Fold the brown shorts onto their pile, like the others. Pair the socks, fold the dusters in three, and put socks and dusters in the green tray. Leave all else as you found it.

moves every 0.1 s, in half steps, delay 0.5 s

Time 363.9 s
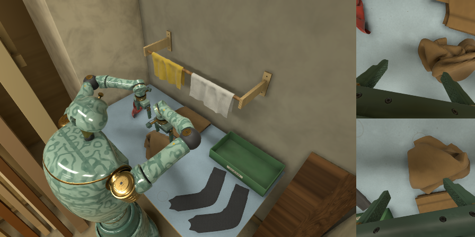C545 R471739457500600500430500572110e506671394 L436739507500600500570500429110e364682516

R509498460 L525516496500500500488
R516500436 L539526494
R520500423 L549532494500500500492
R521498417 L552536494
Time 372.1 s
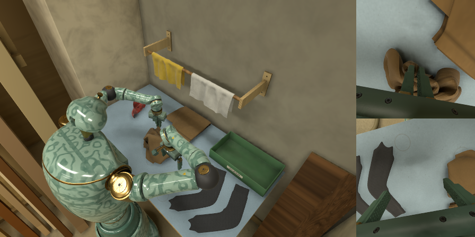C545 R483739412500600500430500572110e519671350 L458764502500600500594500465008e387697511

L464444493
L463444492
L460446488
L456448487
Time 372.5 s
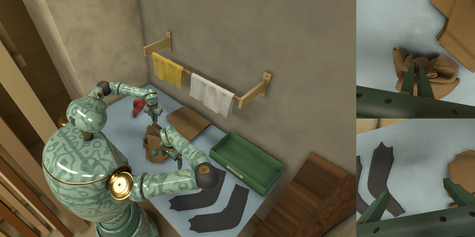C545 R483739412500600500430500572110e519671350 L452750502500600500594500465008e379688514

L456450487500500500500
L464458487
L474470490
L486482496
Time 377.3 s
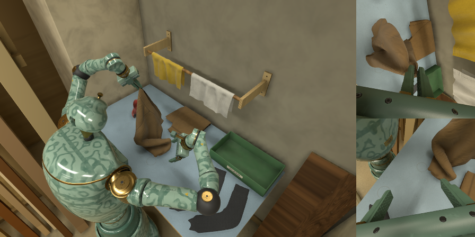C545 R483726420441576528516477596097e519685332 L441675494544586525585451521008e358659510

R503484510502524522500 L505440496505480483500
R503484510500526523500 L503440498505480483500
R505482509500526523500 L502440496503482485500
R505482509502524522497 L502440496503482485500
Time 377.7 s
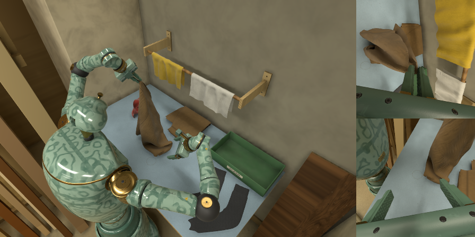C545 R483722423435565539536481591096e518688328 L442663493550580534575441530008e359654507

R505484509502524522500e492500483 L503442498505482483500
R505484509502524522500 L503444498505482483500e511476481
R503486508501520517500 L502452499504484486500
R502490506500514513500 L500464497503488490500
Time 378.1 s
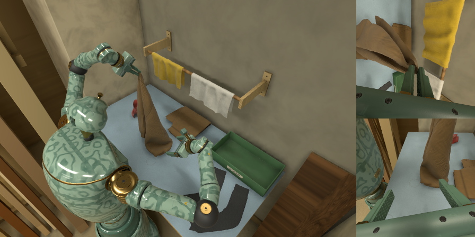C545 R484719425434556550553488584093e517689325 L443652493553574542564433538008e360649504

R501494504501508507500 L500480497
L499492498500498497500
hold
hold
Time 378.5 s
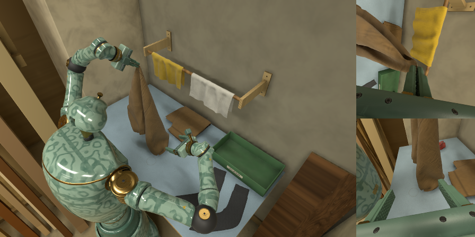C545 R485716427436544563569498572090e515690320 L444639493554566552549425544003e362641498

hold
hold
R499498498
R498498497
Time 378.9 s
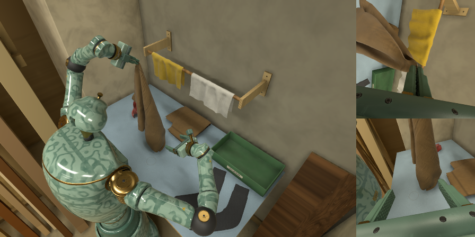C545 R486715428437542565572500570090e514691319 L444637492555565553546424545003e363640497

hold
hold
hold
hold
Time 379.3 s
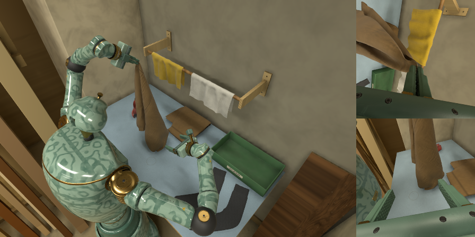C545 R486715428437542565572500570090e514691319 L444637492555565553546424545003e363640497

hold
hold
hold
hold
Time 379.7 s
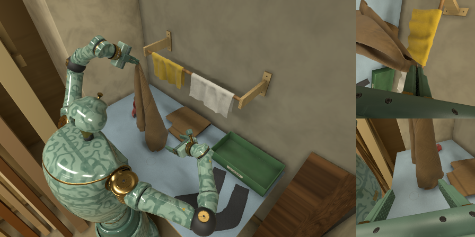C545 R485715427437542565572500570090e514691319 L444637492555565553546424545003e363640497

hold
hold
hold
hold
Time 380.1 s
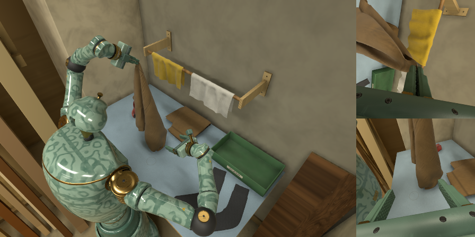C545 R485715427437542565572500570090e514691319 L444637492555565553546424545003e363640497

hold
hold
hold
hold
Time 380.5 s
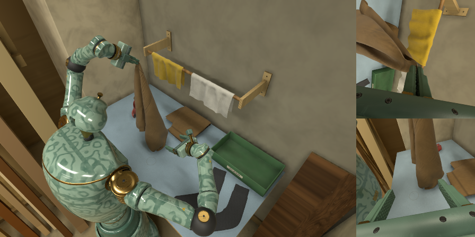C545 R485715427437542565572500570090e514691319 L444637492555565553546424545003e363640497

hold
hold
hold
hold
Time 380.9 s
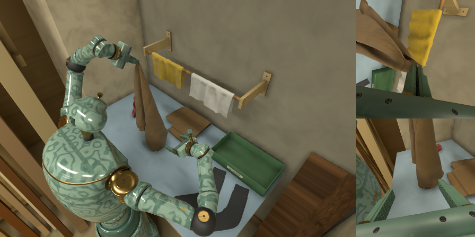C545 R485715427437542565572500570090e514691319 L444637492555565553546424545003e363640497

hold
hold
hold
hold
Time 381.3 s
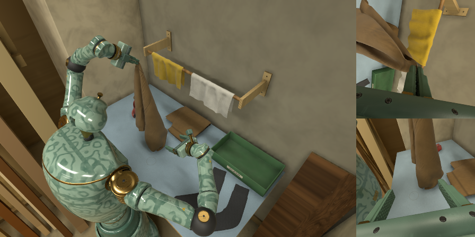C545 R485715427437542565572500570090e514691319 L444637492555565553546424545003e363640497

hold
hold
hold
hold
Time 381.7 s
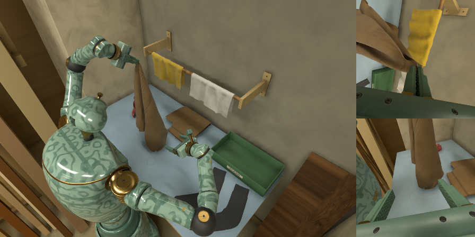C545 R485715427437542565572500570090e514691319 L444637492555565553546424545003e363640497

hold
hold
hold
hold
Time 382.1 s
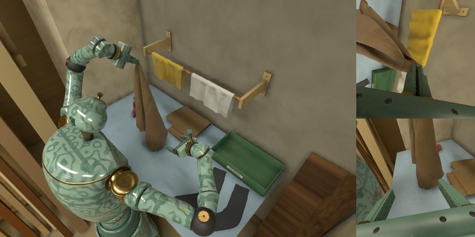C545 R485715427437542565572500570090e514691319 L444637492555565553546424545003e363640497

hold
hold
hold
hold
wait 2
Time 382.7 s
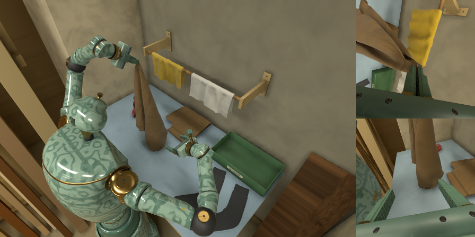C545 R485715427437542565572500570090e514691319 L444637492555565553546424545003e363640497

R498498501 L499496498502506499500
R498496501501500502500 L499494496502512499500
R498494501 L501494494500520500500
R497492500502500503500 L502492493500524500500
R497490500 L501490492500526500500
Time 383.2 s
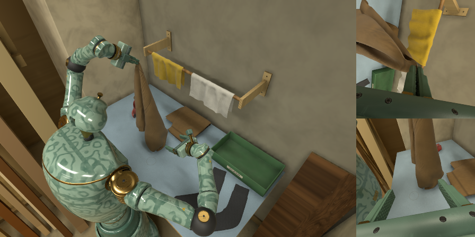C545 R485715427437542565572500570090e514691319 L444637492555565553546424545003e363640497

R497492500504500502500 L499490493500526500500
R497492500504500502500 L499490493500526497500
R498492501 L501490492500526497500
R498492501502500503500 L501490492500524500500
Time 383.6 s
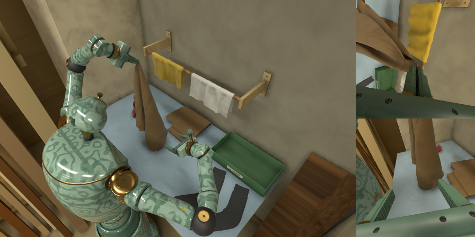C545 R485714428436541565572500570090e514691319 L444636492560565547551424540003e362642498

R498492501 L499490493500524500500
R499492498502500503500 L500490490500526500500
R497490500 L498492491500526500500
R497492500502500503500 L498490491502526499500
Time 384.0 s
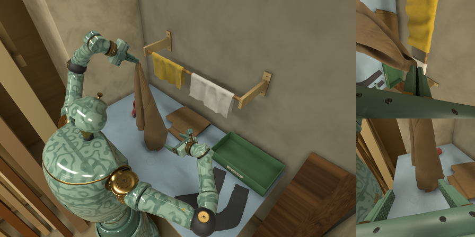C545 R485712428436538566572500570090e514691319 L444634490568564535557423529003e361645501

R498492501 L499490493500524500500
R500492500504500502500 L499490493500526500500
R497492500 L498490491499526498500
R497492500502500503500 L498490491499526498500
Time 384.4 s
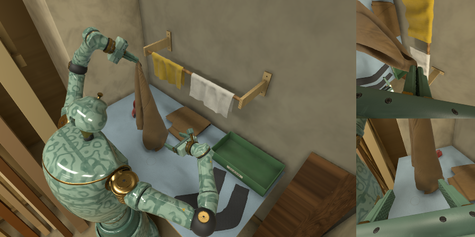C545 R485711428435536567572500570090e514691319 L445633488573565522562424518003e360648503

R497492500502500503500 L498492491500524500500
R498492501 L498492491502524499500
R498492501504500502500 L498490491502526499500
R498490501 L497490492500526500500
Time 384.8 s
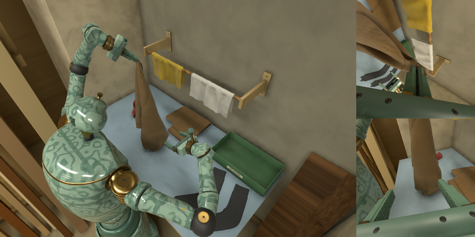C545 R485709428434534567572500570090e514691319 L445631487576565507564424506003e361650505

R500492500502500503500 L495490491500526500500
R499492498 L497490490500524500500
R497492500502500503500 L497490490500524500500
R497490500 L498492491499526498500
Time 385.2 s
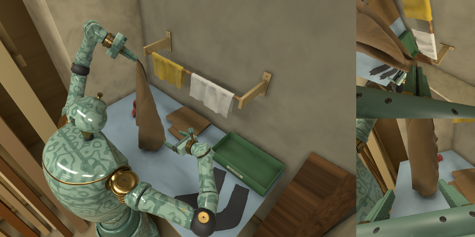C545 R484708428434532568572500570090e514691318 L444629485576564493564423494003e362652506

R498492501504500502500 L497492492499526498500
R498492501 L495490494500526500500
R497492500502500503500 L495490491500524500500
R497492500502500503500 L495490491500524500500
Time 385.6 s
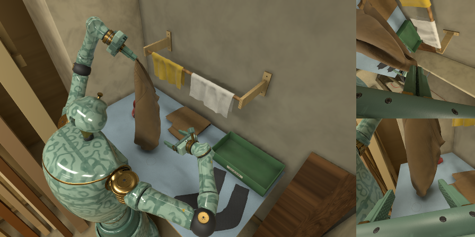C545 R484706429433529568572500570090e514692318 L444628484573565479562424482003e363652506

R497492500 L495492491500526500500
R498492501502500503500 L495490491502526499500
R500492500 L494490492500524500500
R499492498504500502500 L494490492500524500500
